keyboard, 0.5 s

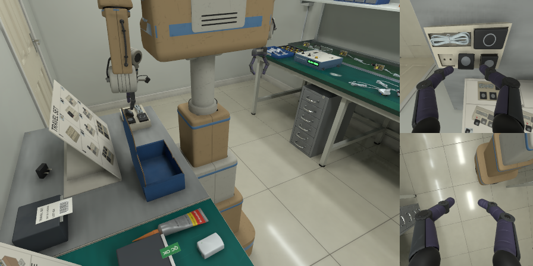R 353 522 1421, 3 94 -35, -98 -4 -19, 46, tips 0 -31 146, 0 31 146. L -344 529 1039, -20 98 1, 41 9 -91, 50, tips 0 34 146, 0 -33 146. Base. Camera 1480, -1 56 83, 100 1 0

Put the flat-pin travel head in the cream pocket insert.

R> a1 x1 L> a7 f4 k5 l2
